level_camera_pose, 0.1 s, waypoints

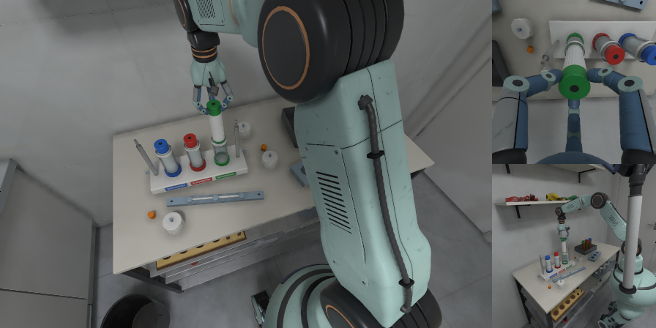R -96 434 515, 1 100 0, -97 1 25, 36, tips 0 -26 146, 24 14 146, -21 12 146. Base. Head -19 55. Camera 747, 0 82 57, 100 0 0
R476608379501600500403501525036t500500500i500500500m500500500 B500500500 E500500

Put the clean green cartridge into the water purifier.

R476608379500600501403500525022t500510496i489494496m512492495 B501499500 E501498
